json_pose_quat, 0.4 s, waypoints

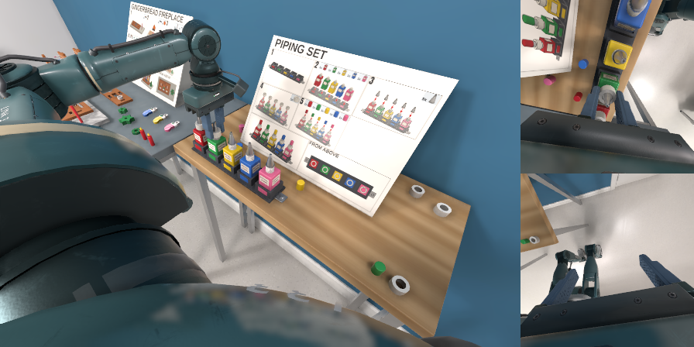R 287 -326 242, 0 0 -100, 0 -100 0, 110. L 376 467 93, -1 1 -100, -100 -6 1, 28. Base. Camera 90 54 434, 52 47 -72, 67 -75 0
{"right": {"position": [0.287, -0.326, 0.242], "rotation": [0.000, 1.000, 0.000, 0.002], "gripper": 0.110}, "left": {"position": [0.376, 0.467, 0.093], "rotation": [0.002, -0.727, 0.687, 0.008], "gripper": 0.028}, "base": [0.000, 0.000, 0.000]}

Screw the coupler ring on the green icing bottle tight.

{"left": {"position": [0.376, 0.466, 0.092], "rotation": [-0.002, -0.327, 0.945, 0.005], "gripper": 0.024}}
